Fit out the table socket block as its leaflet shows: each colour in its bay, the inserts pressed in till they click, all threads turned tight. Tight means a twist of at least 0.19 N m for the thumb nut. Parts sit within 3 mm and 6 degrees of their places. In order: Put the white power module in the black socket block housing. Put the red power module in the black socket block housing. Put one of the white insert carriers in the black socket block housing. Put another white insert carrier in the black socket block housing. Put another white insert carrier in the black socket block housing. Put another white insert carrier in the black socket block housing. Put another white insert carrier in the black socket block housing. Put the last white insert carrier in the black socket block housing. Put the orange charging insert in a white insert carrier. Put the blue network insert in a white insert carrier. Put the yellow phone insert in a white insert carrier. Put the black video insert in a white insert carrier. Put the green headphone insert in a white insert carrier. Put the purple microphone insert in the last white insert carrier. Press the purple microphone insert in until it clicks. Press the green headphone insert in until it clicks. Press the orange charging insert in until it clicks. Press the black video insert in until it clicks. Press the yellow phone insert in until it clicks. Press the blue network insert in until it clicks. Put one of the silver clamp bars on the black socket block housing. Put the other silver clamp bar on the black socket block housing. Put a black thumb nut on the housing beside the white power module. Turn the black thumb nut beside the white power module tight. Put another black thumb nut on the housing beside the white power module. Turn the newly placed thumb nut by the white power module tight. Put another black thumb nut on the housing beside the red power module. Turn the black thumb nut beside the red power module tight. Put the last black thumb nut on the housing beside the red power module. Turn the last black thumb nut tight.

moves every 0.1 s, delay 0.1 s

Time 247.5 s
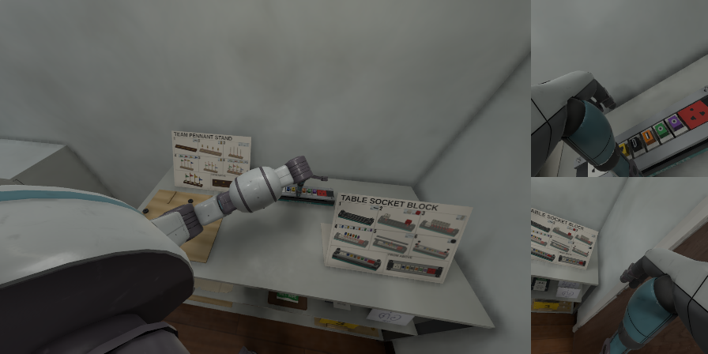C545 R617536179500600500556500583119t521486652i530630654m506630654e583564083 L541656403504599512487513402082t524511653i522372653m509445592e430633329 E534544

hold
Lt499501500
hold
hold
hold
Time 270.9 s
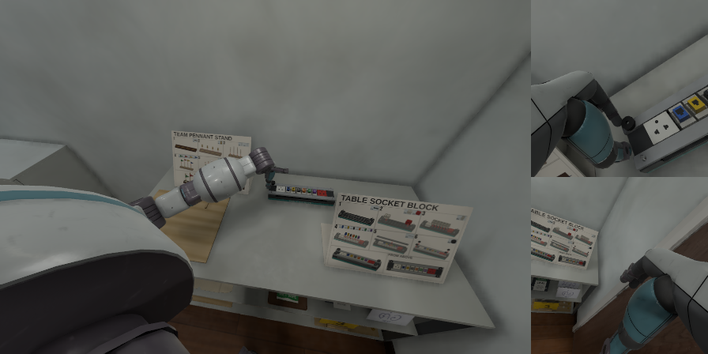C545 R617536179500600500556500583119t521486652i530630654m506630654e583564083 L508663410500600498486498401018t521468653i522414655m509445593e404623328 E534544

L516501489
L513501483i500504500
L503501477i501506499
L491501475i501508499e482498491
L476501486i501508499
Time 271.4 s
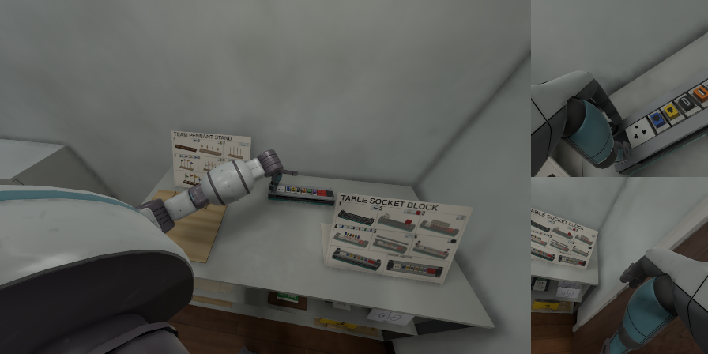C545 R617536179500600500556500583119t521486652i530630654m506630654e583564083 L514662405500600499486499401019t521468653i522412655m509445593e407625327 E534544

L468500503
L477501518i499499500
L492501526i499497500
L508500521
L517500510
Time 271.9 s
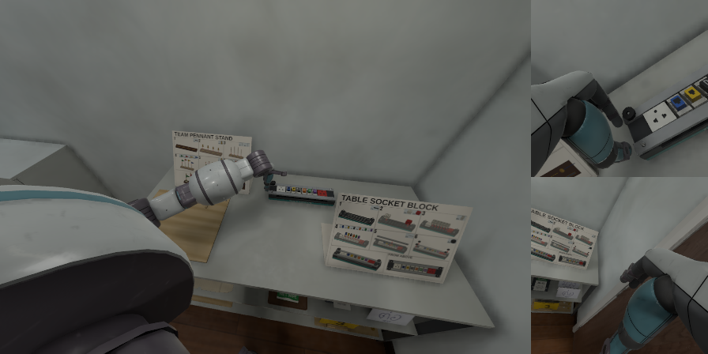C545 R617535179501600500556500583119t521486652i530630654m506630654e584564083 L504663409500600498486498401017t521468653i523417655m509445593e401621327 E534544

L519500501
L518499496
L516500489
L513501483
L503501477i501506499e493502495
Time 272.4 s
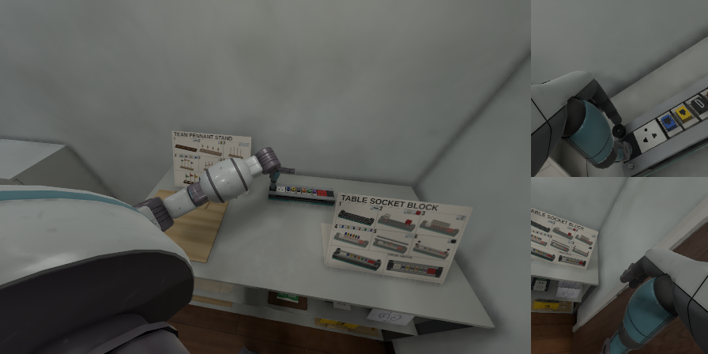C545 R617536179500600500556500583119t521486652i530630654m506630654e583564083 L513662408500600499486499401019t521468653i522411655m509445593e408625328 E534544

L491502475i501507499
L477502486i500508499
L468500503
L477499518i500499500
L492501526
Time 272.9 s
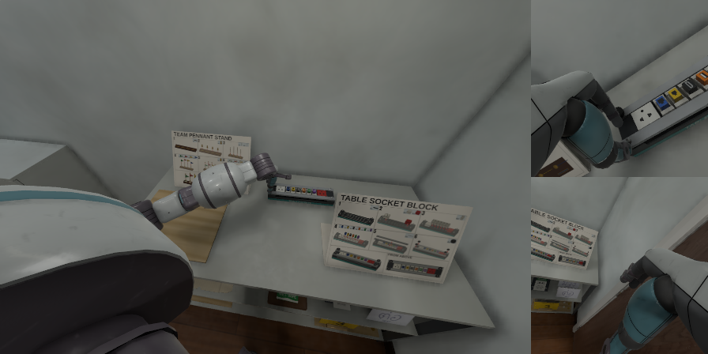C544 R617535179500600500556500583119t521486652i530630654m506630654e583564083 L505662403500600499486499401016t521468653i523419654m509445593e398621325 E534544

L507501521i499497500
L517501510
L520500501
L517499496
L516500489i500503500
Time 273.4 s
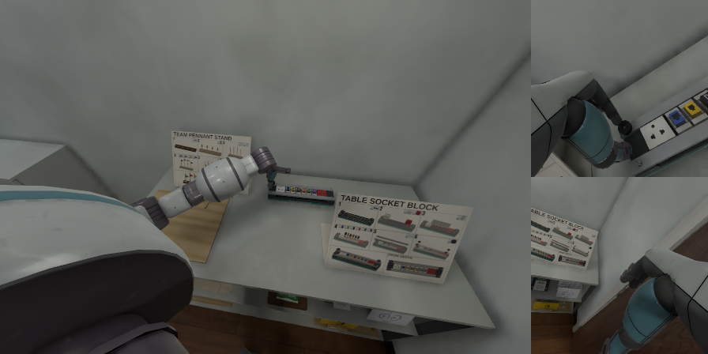C545 R617535179500600500556500583119t521486652i530630654m506630654e583564083 L510662410500600498486498401018t521468653i522413655m509445593e406623328 E534544

L513501483
L503501478i501506500e493501494
L491501476i501507499
L476501486
L468501501
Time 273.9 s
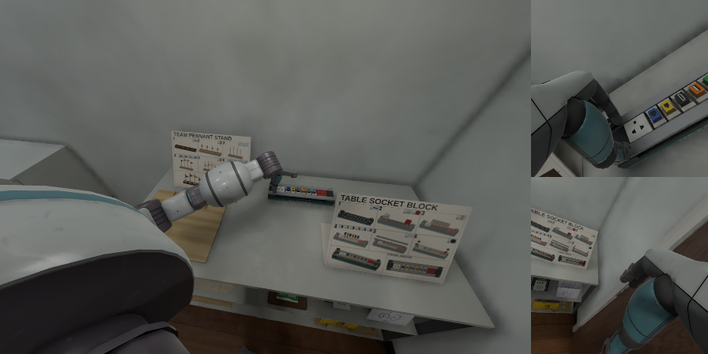C545 R617536179500600500556500583119t521486652i530630654m506630654e583564083 L511663401500600499485499401017t521468653i523417655m509445593e401624325 E534544

L477499518i499499500
L492501527
L508501521i500498500
L518501510
L521500502
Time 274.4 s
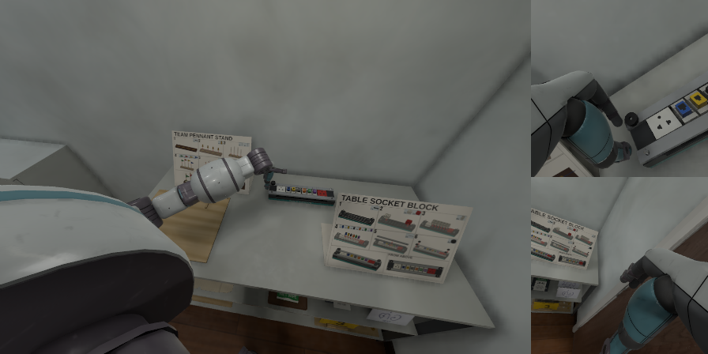C545 R617535179501600500556500583119t521486652i530630654m506630654e583564083 L505663410500600498486498401017t521468653i523417655m509445593e401621327 E534544

L520499499i500501500
L516500500
L511501502
hold
L501500501
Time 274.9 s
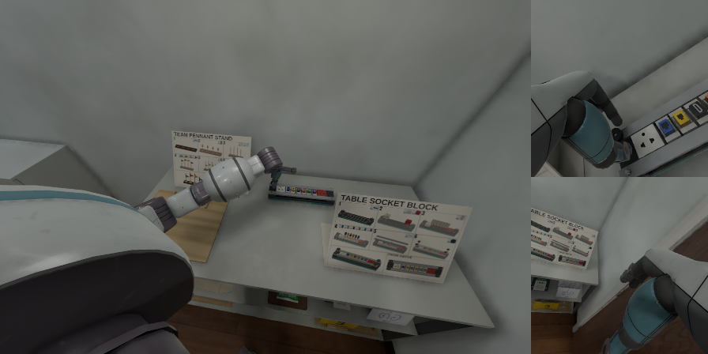C545 R617536179500600500556500583119t521486652i530630654m506630654e583564083 L514663411500600498486498401017t521468653i523416655m509445593e410624330 E534544

L500500500
hold
L499500500
L492501503502494499500e495500498
L486501505504486499500
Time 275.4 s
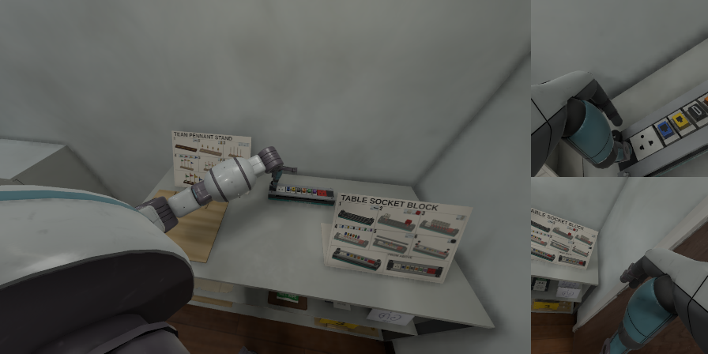C545 R617536179500600500556500583119t521486652i530630654m506630654e583564083 L514663412500600499487499401017t521468653i523416655m509445593e409624329 E534544

L489501503503478500500
L497500501502474500500
L501503500501480501500
L502507500500488501500
L501505500
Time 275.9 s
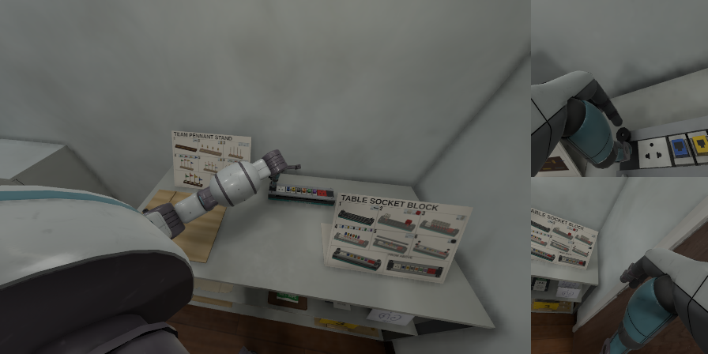C545 R617535179500600500556500583119t521486652i530630654m506630654e583564083 L510664413501600503523502403017t521468653i523416655m509445593e417631326 E534544

L500502499
hold
hold
L500500500500500501500t500498500i500501500
L500500500t500495500i500504500
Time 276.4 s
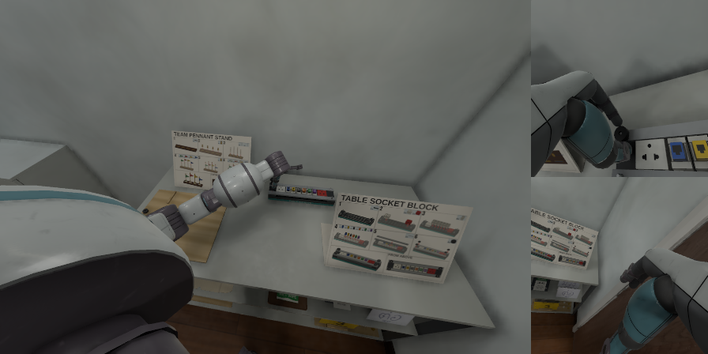C545 R617535179500600500556500583119t521486652i530630654m506630654e583564083 L510665413501600503525502403017t521468653i523416655m509445593e418631326 E534544

hold
Lt500496500i500504500
Lt500501500i500504500
Lt500501500i501504500
L500500500500503500500i501505500
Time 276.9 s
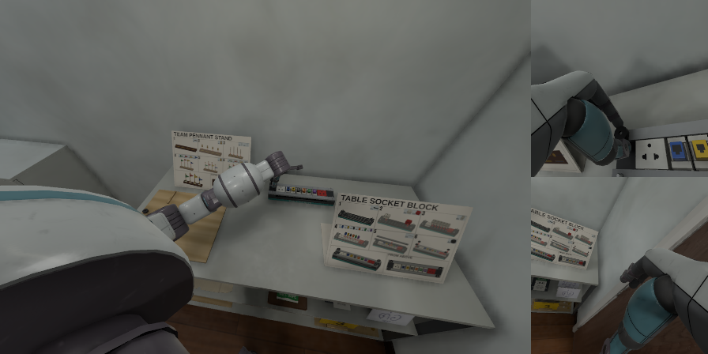C545 R617535179500600500556500583119t521486652i530630654m506630654e583564083 L510665413500600503525502403011t521465653i523422655m509445593e418631326 E534544

L500500500500506500500t500499500i500501500
L500500499500508500500t501488497i501511497m500500498
L500500499500509500500t502477493i503521492m500501496
L500499500500510500500t503471490i505529488
L500499500500512500500m500500496e485490503
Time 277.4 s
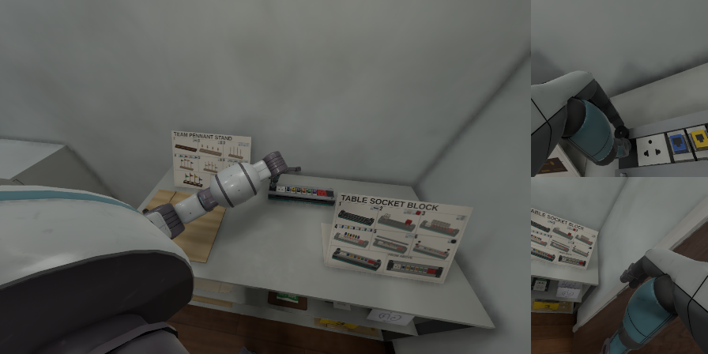C545 R617535179500600500556500583119t521486652i530630654m506630654e583564083 L510665413499600503513503401006t522462653i524424655m509446590e413629327 E534544

L500499500500513499500t502472490i505529488m500500496
L500499500500514499500m500500496
L500499500500514499500t503472490m500500496
L501499500500514499500t508473490m500500496
L500499501500515500500t507473491i489519491m500500496
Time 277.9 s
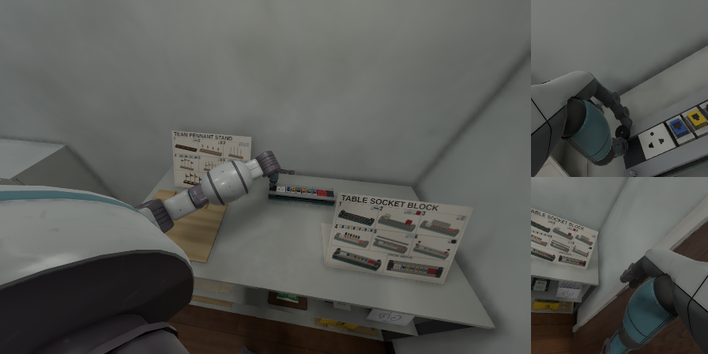C545 R617535179500600500556500583119t521486652i530630654m506630654e583564083 L510665413500600503488503401001t517460652i540431654m509446584e405623328 E534544

L500499501499515500500
L498499502499515500500i492521490m500499497
L494499504500514500500i500525489
L493499504500513500500
L493499504500513500500
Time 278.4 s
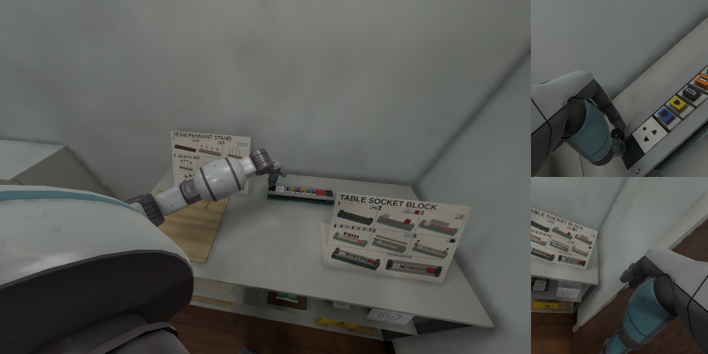C545 R617536179500600500556500583119t521486652i530630654m506630654e583564083 L511665412500600503461503408004t515461652i528428654m509445579e398618330 E534544

L495500504500513500500
L496500503499513500500
L496500503499512500500t503472489i499526488m500499500e491485506
L497501503500510500500e492487506
L496500504500508500500
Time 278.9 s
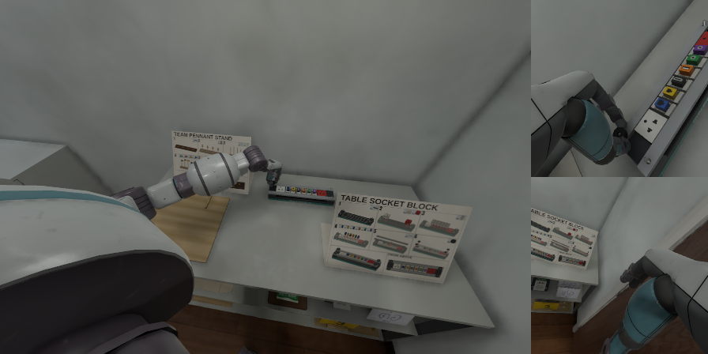C545 R617536179500600500556500583119t521486652i530630654m506630654e583564083 L511665413501600503441503419006t520461653i528426655m509444579e395613332 E534544

L494500504500507500500
L495500504500507500500
L495500504500507501500t500472490
hold
hold
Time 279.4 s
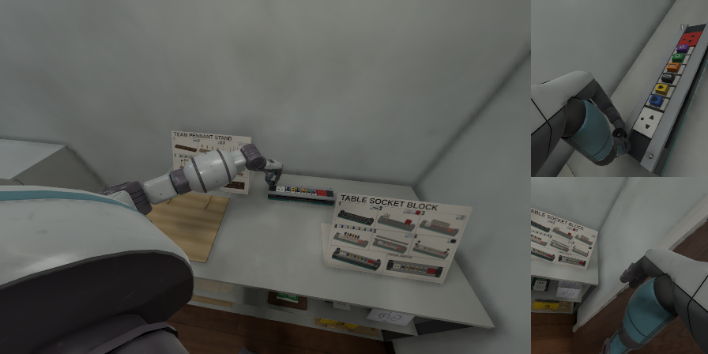C544 R617535179500600500556500583119t521486652i530630654m506630654e583564083 L511664412502600503430503429007t521462653i525426655m509444579e393609334 E534544

hold
L499500500500500500500t497472490
hold
L499500501
Lt497472490i505529488
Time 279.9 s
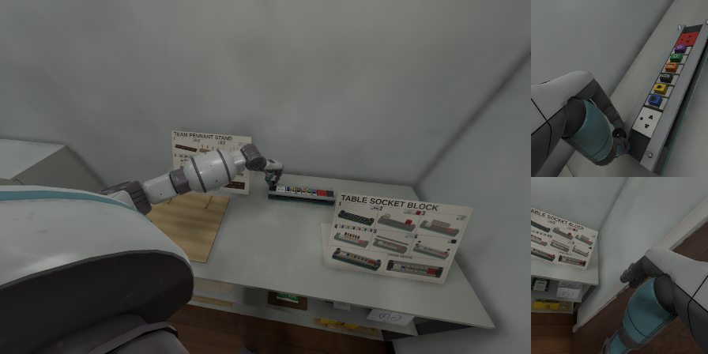C545 R617535179500600500556500583119t521486652i530630654m506630654e583564083 L512664412502600503430504429007t520462653i524426654m509444579e393609333 E534544

L500500500500500500500
hold
Lt494472489i502529487
hold
hold
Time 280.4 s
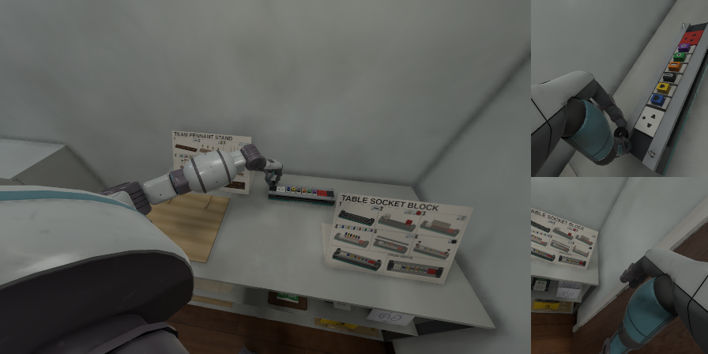C545 R617535179500600500556500583119t521486652i530630654m506630654e583564083 L511664413502600505431505427008t522462653i531424656m509444579e393609333 E534544

Lt509474491i495527488
Lt514487496
Lt509496500i499515493
L496500499t509498500i503512495m500501501
L493500502t506511504i501498500m500502506
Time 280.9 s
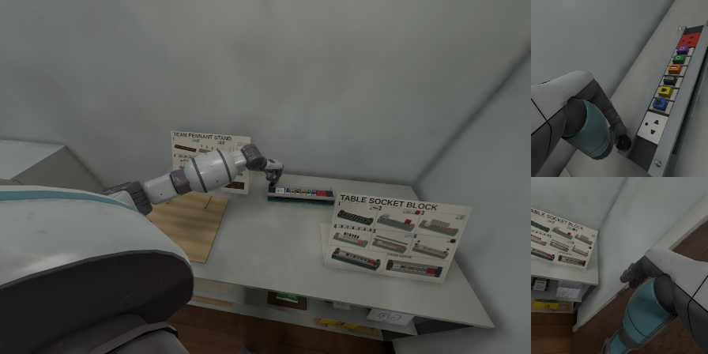C545 R617536179500600500556500583119t521486652i530630654m506630654e583564083 L512664413502600504430504429000t513438644i526438651m509444579e393609333 E534544

L493500503499500501500t506526507i499482504m500501510
Lt501530507i497477505m499501511
Lt502527506m499499508
Lt506523506i498492501m500500505
L500503498499495500500t510516505m500500502
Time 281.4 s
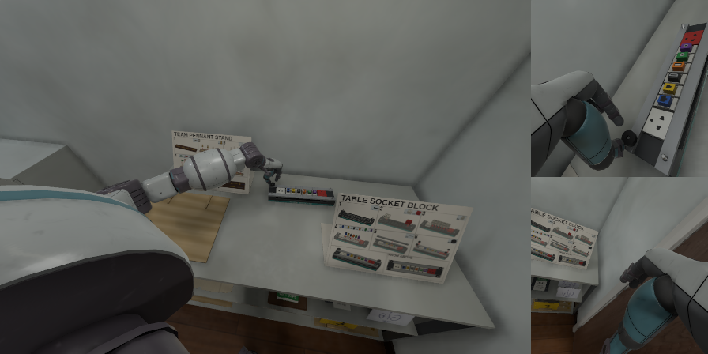C545 R617535179500600500556500583119t521486652i530630654m506630654e583564083 L511664413501600503430503429017t515468651i525415656m508445592e393608334 E534544

L500500499500486500500t510509503
L500501499500477501500t504499501
L501501499500470501500t500495500
L501499500501465500500t498493499i499500500
L501500499501464500500t499492499
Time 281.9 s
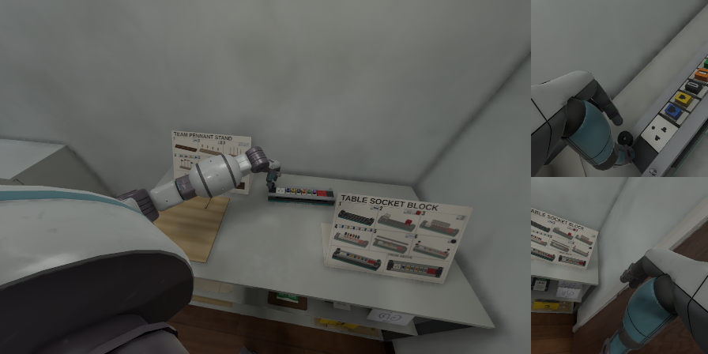C545 R617535179500600500556500583119t521486652i530630654m506630654e583564083 L510664413501600502467503406024t521475654i523415656m508446593e400619329 E534544

L501501500500464501500t500491499
L502500500500466501500t502491499
L503500500501472501500t505490499e534517500
L503500501501480502500t507490499
L502500502501488502500t508489499
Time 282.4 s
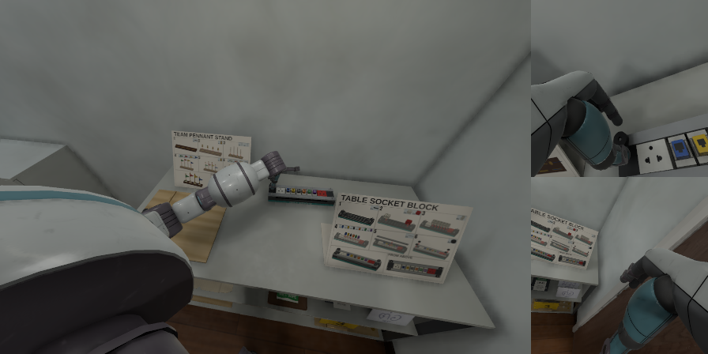C544 R617535179500600500556500583119t521486652i530630654m506630654e583564083 L510664412501600502518502402021t518472654i523415656m508446593e413629327 E534544

L500500502t505489498
L499500502500498501500
L499500502t504489498
hold
L499500499t503489498
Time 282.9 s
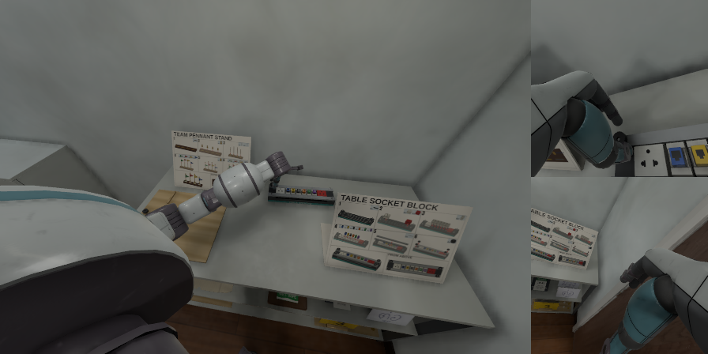C544 R617535179500600500556500583119t521486652i530630654m506630654e583564083 L510664412500600502526502403019t522470654i523415656m508446593e418630327 E534544

L498500494
L497500493t502490498
L498499496
Lt499496499
Lt498498499
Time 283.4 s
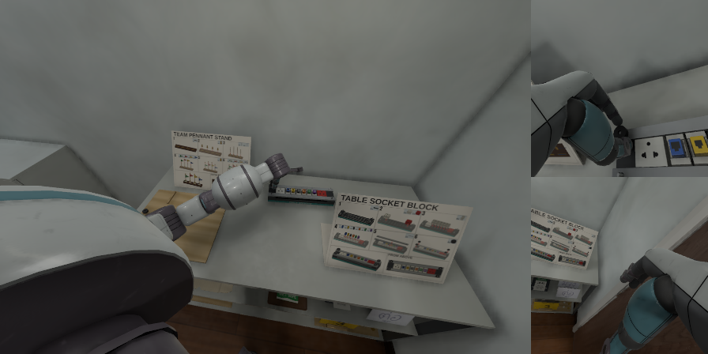C545 R617535179500600500556500583119t521486652i530630654m506630654e583564083 L510664409500600503526503403011t525462652i523415656m508446593e417631326 E534544

Lt498499500
L499500501t497503501i500507500
Lt498504501i501508500
Li501508500
Lt499502500i501508500
Lt499499500i500504499
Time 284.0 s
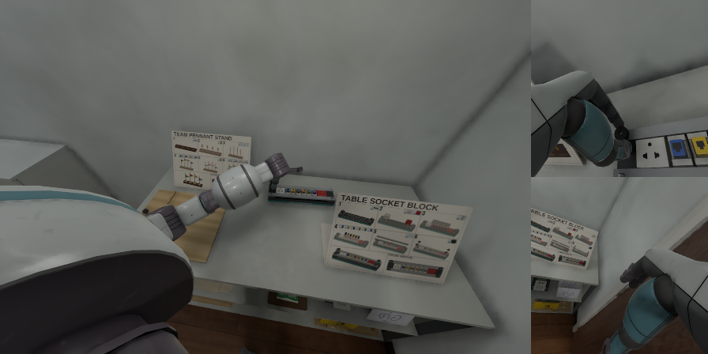C545 R617535179500600500556500583119t521486652i530630654m506630654e583564083 L509664410500600503526503403011t522466653i524423656m508446593e417631326 E534544

L500500500t500491498i501510497m500500498
L500501500500502500500t501481495i503520492m500501496
L500500499500505500500t503472491i506529488
L500499499500508500500t503471490i506530487m500500496
L501499500500511500500t502471490i499531486m500500496
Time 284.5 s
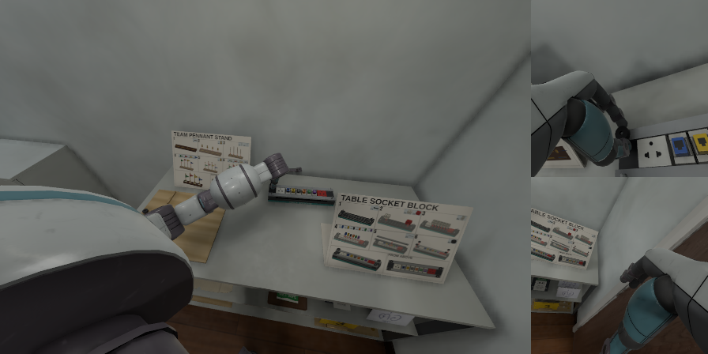C545 R617535179500600500556500583119t521486652i530630654m506630654e583564083 L509664410500600503521503402004t522462653i537429655m508446589e415630326 E534544

L499499501500512500500t504472490m500500496
L495499500499513500500t505472490m500500496
L495500500500514500500m501500496
L495500501500514500500e481487503
L495500501500512500500t502472490m500500497e483487503
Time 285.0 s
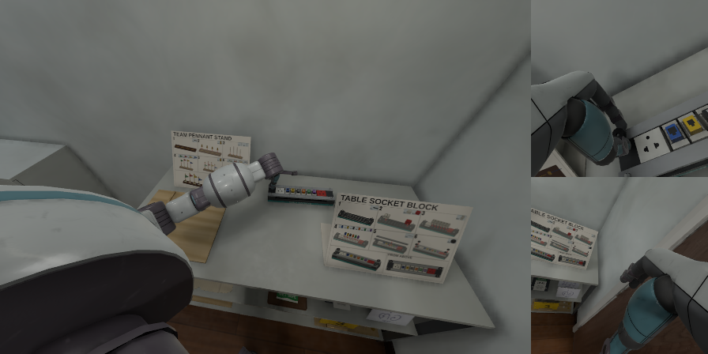C545 R617535179500600500556500583119t521486652i530630654m506630654e583564083 L510664410500600503497503400004t522461653i528428655m509446583e409627326 E534544

L496500501500509500500
L496500501500507500500t499472490m500499498
L495500501500506500500
L495500501500505500500m500498498
hold
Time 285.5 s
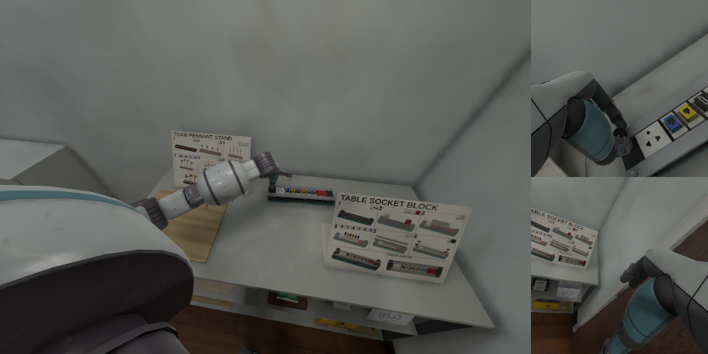C545 R617536179500600500556500583119t521486652i530630654m506630654e583564083 L510664410500600503482503402005t525462653i528428655m509445579e403622328 E534544

hold
L499500500500500500500t497472490
hold
hold
hold
L500500500500500500500t497472490
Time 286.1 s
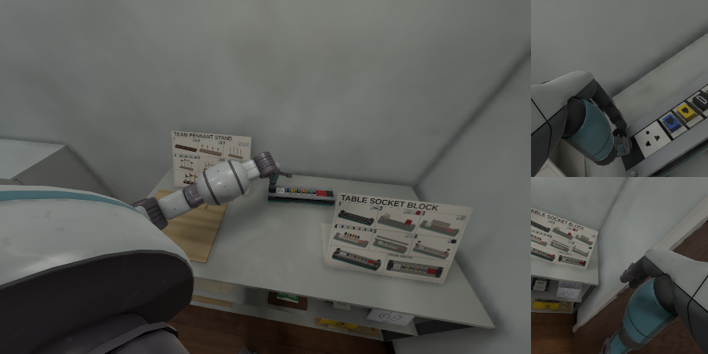C545 R617536179500600500556500583119t521486652i530630654m506630654e583564083 L511664410500600503482503402005t524461653i528428655m509444578e403622327 E534544

hold
hold
Lt504473490i502525488
hold
hold
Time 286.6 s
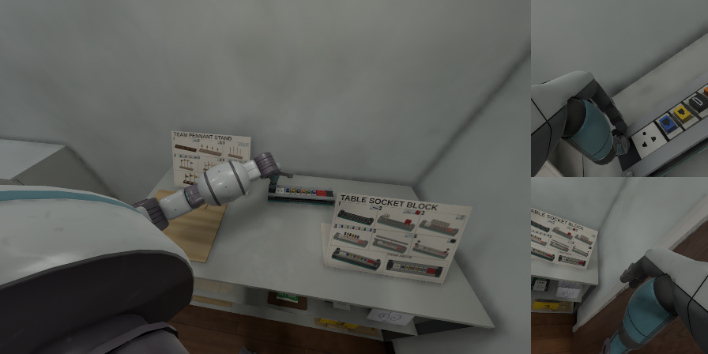C544 R617536179500600500556500583119t521486652i530630654m506630654e583564083 L512665409501600503482503402000t521459652i527433653m509444578e403623328 E534544

hold
Lt501475491
L493500502t500481493i503519492
L490500503t500493498i501507498
L488500503t500501500i500499500
hold
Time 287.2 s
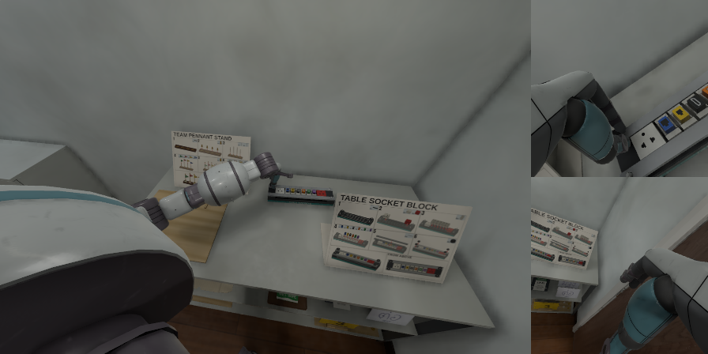C545 R617536179500600500556500583119t521486652i530630654m506630654e583564083 L512665409501600503481503402000t523458652i525433653m509444578e403623327 E534544

L491500503
Lt499500500i499499500
L492500503500498501500t500502500i499497500
L492500502500491501500t499506500i498489500m500501504
L493501502500483501500t498510500i496484501m500502509
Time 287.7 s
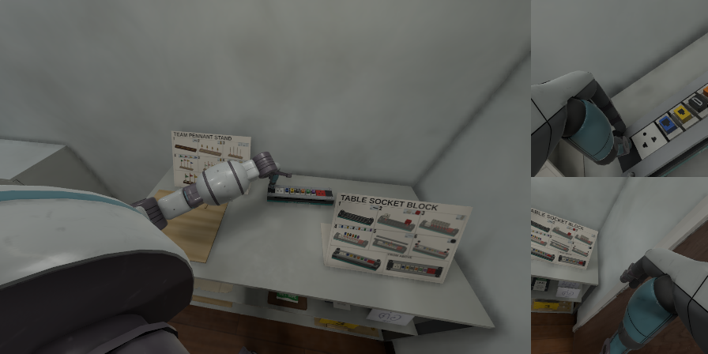C545 R617536179500600500556500583119t521486652i530630654m506630654e583564083 L511664410501600503482503402003t524461653i526431653m509444578e403623327 E534544

L496501501500477501500t497509500i496485500m500502509
L500500500500474501500t498505500i499494500m500500503
L502499499500479501500t499499500i500500501m500500503
L502500499500486501500t500497501m500500503
L501500500500493501500m500499504
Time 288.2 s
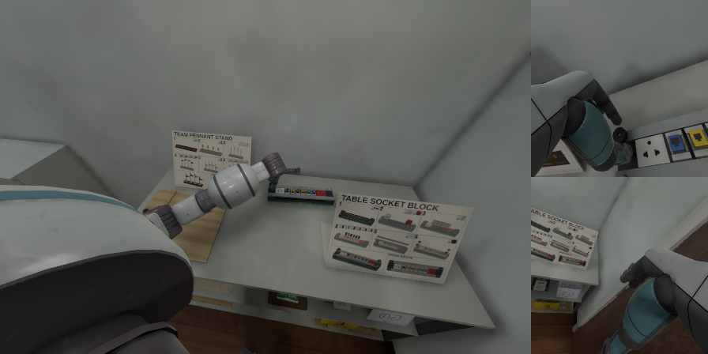C545 R617536179500600500556500583119t521486652i530630654m506630654e583564083 L509664410500600502522502402020t521470653i523415655m509446588e416631325 E534544

Lt500498500m500500503
L499500500m500500503
hold
hold
L498501499501499500500
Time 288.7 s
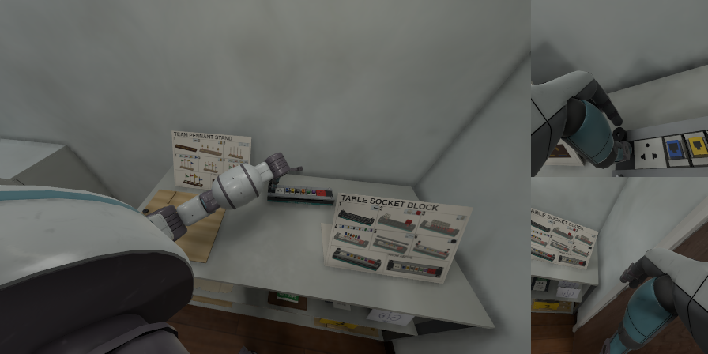C545 R617535179500600500556500583119t521486652i530630654m506630654e583564083 L510665410500600502526502403017t521468653i523416655m509446592e417631325 E534544

L495501499
hold
hold
hold
hold
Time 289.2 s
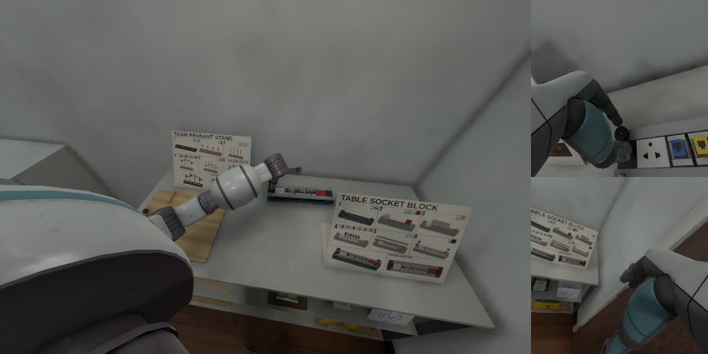C545 R617535179500600500556500583119t521486652i530630654m506630654e583564083 L508665410500600503526503404017t521468653i523416655m509446593e416631325 E534544

Lt500499500i500504499
L500500500500501500500t500496500i501507499e497497503
Li501506500
Lt500496500
Lt500496500i500504500
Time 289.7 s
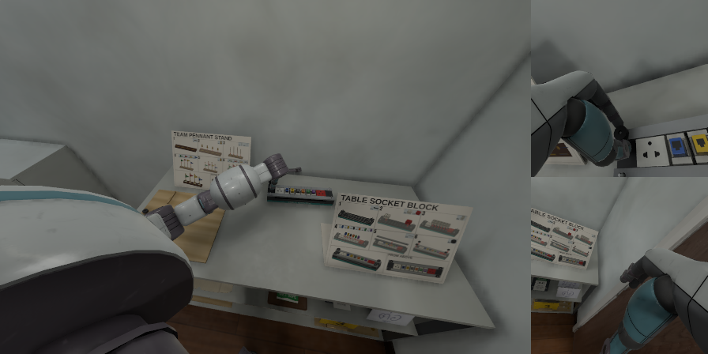C545 R617535179500600500556500583119t521486652i530630654m506630654e583564083 L508665409499600503525503403010t521464653i524422655m509446593e415630325 E534544

Lt500501500i500505500
L499500500500502500500t500499500i500502500
L499500500500505500500t501488497i502511496m500500498
L500500500500507500500t502476493i504521492m500501496
L500500500499509500500t503469489i505528488
L500500500500511500500m500500496
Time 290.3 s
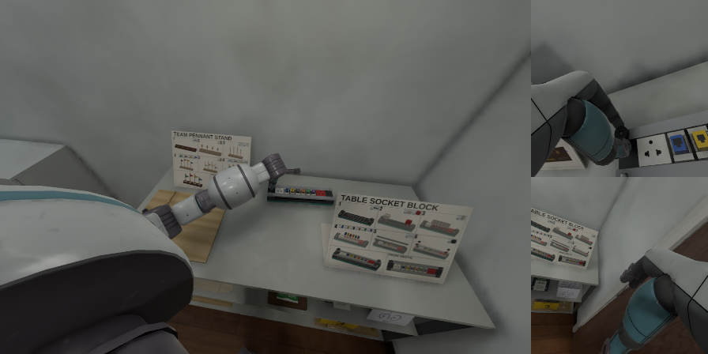C545 R617535179500600500556500583119t521486652i530630654m506630654e583564083 L508665409499600503518503402007t522462653i524425655m509446590e412629326 E534544

L500499500500512500500i505528488m500500496
L500499500500512499500m500500496
L500500501500512499500t499471489i505529488m500500496
L500499501500512499500
L502500500500511499500m500500496
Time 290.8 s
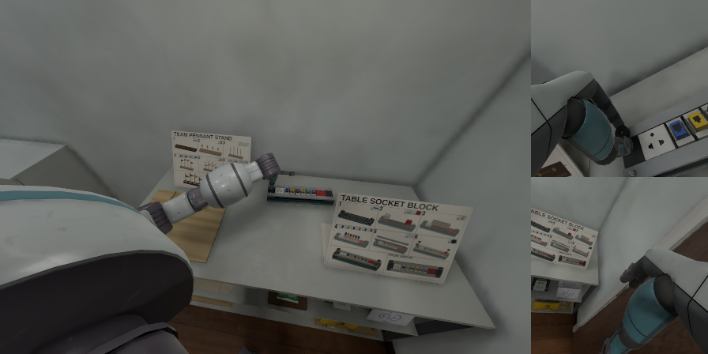C545 R617535179500600500556500583119t521486652i530630654m506630654e583564083 L508665410499600503498503400006t525462653i528425655m509446584e406625326 E534544

L499500501500508500500t502471489i492523489
L499500501499506500500
L498500502499504500500t505471489i492523489m500499498
L495500503500502500500
L494500503500502500500
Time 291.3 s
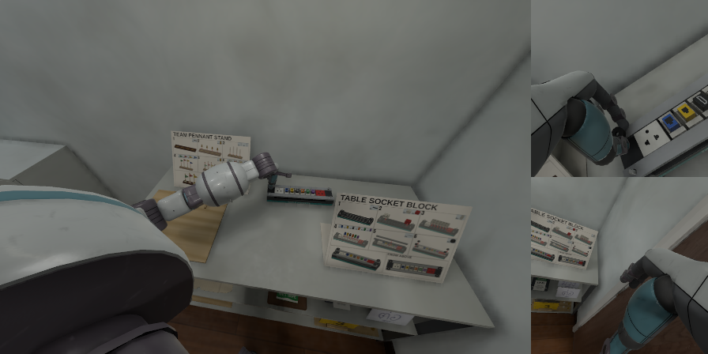C544 R617535179500600500556500583119t521486652i530630654m506630654e583564083 L509665409500600503485503401002t521460652i532429654m509446580e402623327 E534544

Lt506472490m500499499
L494500502500501501500
L494500502500501501500
hold
hold
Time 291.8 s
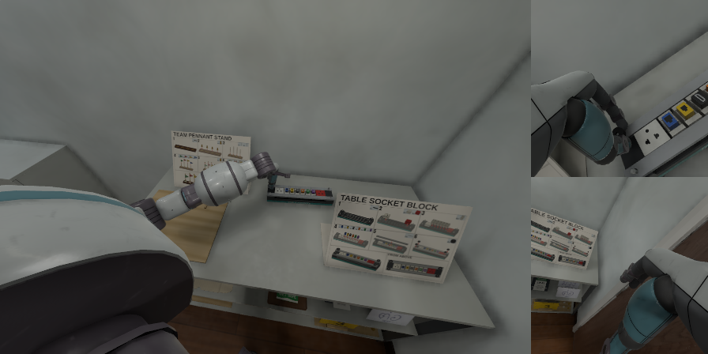C545 R617535179500600500556500583119t521486652i530630654m506630654e583564083 L509665409501600503481503402003t524460652i530428654m509444578e401622327 E534544

L499500500500500500500
Lt505472490
hold
hold
L500500500500500500500
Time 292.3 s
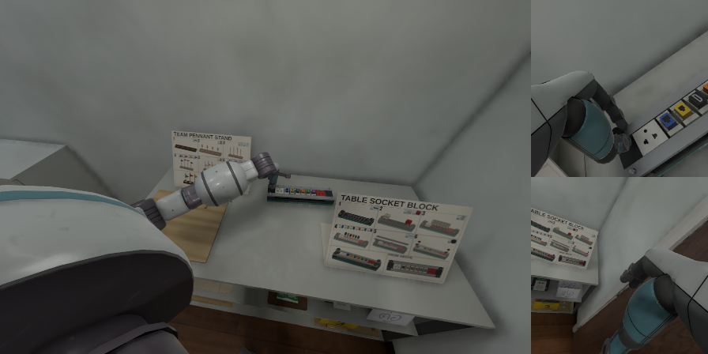C545 R617535179500600500556500583119t521486652i530630654m506630654e583564083 L510664409501600503481503402000t525458652i530429654m509444578e402623326 E534544

hold
Lt505473489i500526488
Lt495481492
hold
hold
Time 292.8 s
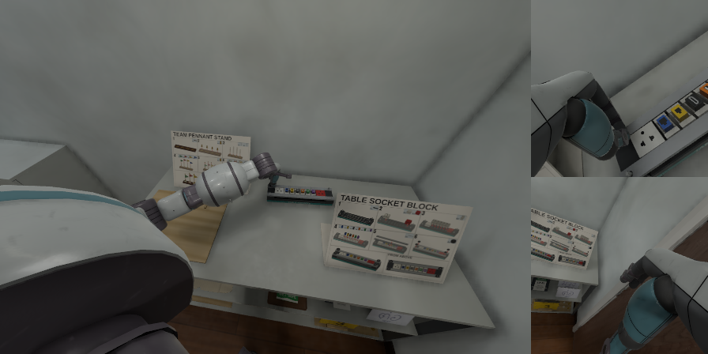C545 R617535179500600500556500583119t521486652i530630654m506630654e582564083 L511664409501600503480503402000t527449650i525431653m509444578e402623326 E534544

hold
L490500502500498501500t497484493i504523490
L487500504t496493497i502513495m500500502
L488500504t494508502i499496500m500501507
L490501503t491517503i495486501m500503511
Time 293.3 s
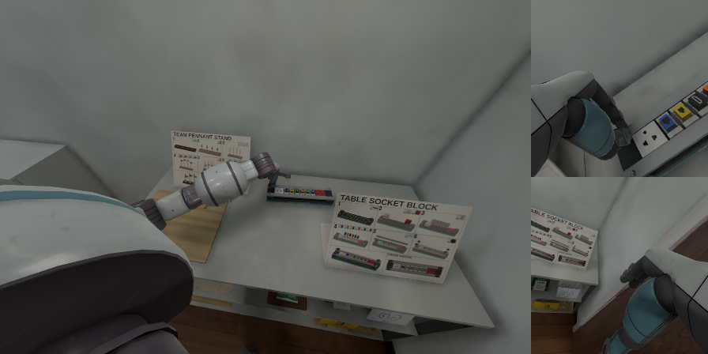C544 R617536179500600500556500583119t521486652i530630654m506630654e582564083 L510664409501600503481504402000t529451651i526431653m509445581e401623327 E534544

Lt492519503i496483502m500501510
L493501502499498501500t490517501i496486501m499499508
L498500501500491500500t493509500i498496500m500500503
L501500499500483500500t499501500i500501500m500500502
L502501498500477500500t501497500
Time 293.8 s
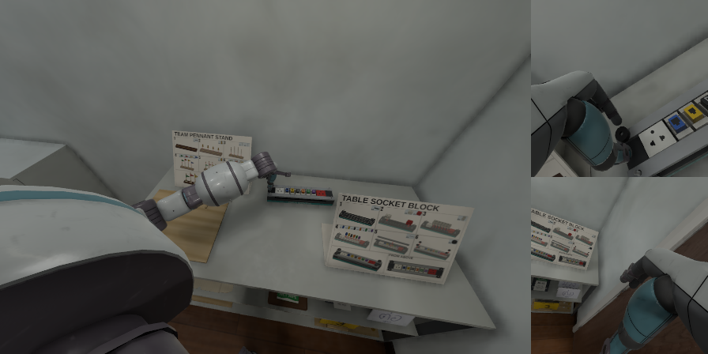C545 R617535179501600500556500583119t521486652i530630654m506630654e583564083 L508665410501600503494503400021t519472653i522415655m509446592e405625325 E534544

L502500499500475501500t502496500
L501500499500479501500
L500500500500486501500e518507502
L500500500500493501500
L500500500
